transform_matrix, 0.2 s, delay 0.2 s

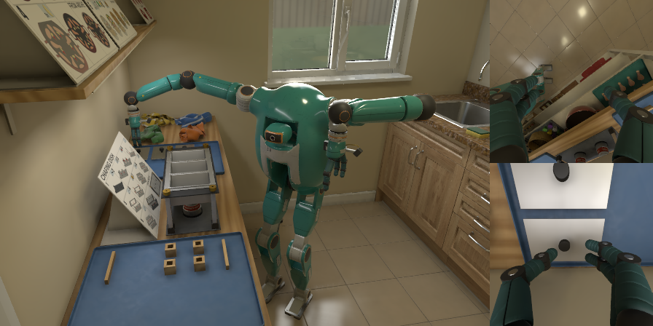R 324 -734 84, 0 1 -100, 69 73 1, 42, tips 0 -30 145, 12 29 147, -12 29 146. L 359 342 204, 1 1 -100, 100 1 1, 100, tips 0 59 145, 12 -58 147, -12 -58 147. Base. Camera 1388 708 775, -73 -52 -43, -58 82 -1
right matrix: -0.725 0.688 0.005 0.324 0.688 0.725 0.006 -0.734 0.001 0.008 -1.000 0.084; gripper: 0.042; thumb: 0.000 -0.030 0.145; index: 0.012 0.029 0.147; middle: -0.012 0.029 0.146
left matrix: -0.012 1.000 0.006 0.359 1.000 0.012 0.005 0.342 0.005 0.006 -1.000 0.204; gripper: 0.100; thumb: 0.000 0.059 0.145; index: 0.012 -0.058 0.147; middle: -0.012 -0.058 0.147
base: 0.000 0.000 0.000

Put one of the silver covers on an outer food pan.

right matrix: -0.689 0.725 0.012 0.318 0.725 0.689 -0.002 -0.753 -0.010 0.007 -1.000 0.073
left matrix: -0.012 1.000 0.007 0.359 1.000 0.012 0.006 0.342 0.005 0.007 -1.000 0.204; index: 0.012 -0.058 0.146; middle: -0.012 -0.058 0.146
